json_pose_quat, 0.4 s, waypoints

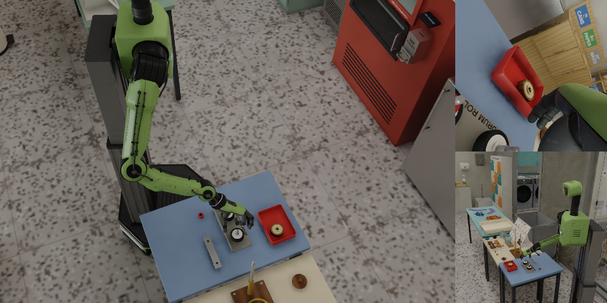R 363 -462 91, 9 -50 -86, 98 18 0, 80, tips 15 -1 125, 24 94 126, 7 94 125, -10 40 66. Base. Camera 302 -1341 1882, 1 57 -82, 100 -2 0
{"arm": {"position": [0.363, -0.462, 0.091], "rotation": [0.202, 0.615, 0.743, -0.170], "gripper": 0.080, "thumb": [0.015, -0.001, 0.125], "index": [0.024, 0.094, 0.126], "middle": [0.007, 0.094, 0.125], "ring": [-0.010, 0.040, 0.066]}, "base": [0.000, 0.000, 0.000]}

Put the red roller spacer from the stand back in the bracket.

{"arm": {"position": [0.364, -0.462, 0.093], "rotation": [0.203, 0.616, 0.742, -0.170], "thumb": [0.015, 0.000, 0.124], "ring": [-0.010, 0.041, 0.065]}}
